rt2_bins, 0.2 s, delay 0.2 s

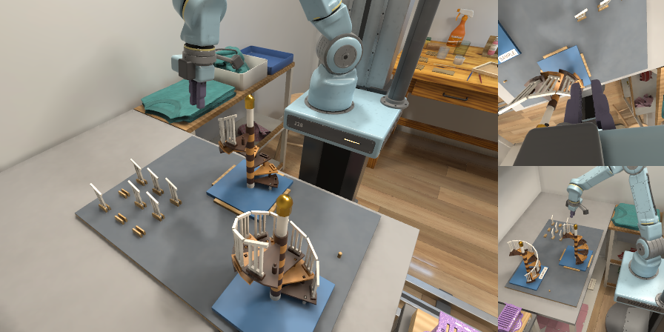R 529 -143 275, 16 -3 -99, -16 -99 1, 14. Base. Camera 939 285 566, -63 -45 -64, -57 82 -1

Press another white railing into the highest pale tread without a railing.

0 141 118 117 131 134 77 205 128 128 128
